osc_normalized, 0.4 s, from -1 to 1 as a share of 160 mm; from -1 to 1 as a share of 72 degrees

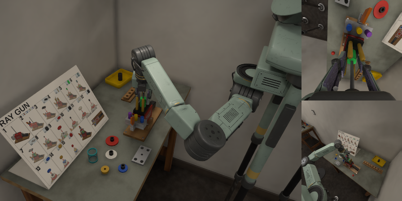R 622 121 943, 10 -26 -96, 93 35 0, 32. Base. Camera 244 870 1571, 33 -72 -61, -89 -45 6

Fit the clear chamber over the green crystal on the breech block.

[0.000, 0.000, 0.084, 0.000, 0.000, 0.000, 0.46, 0.000, 0.000, 0.000]
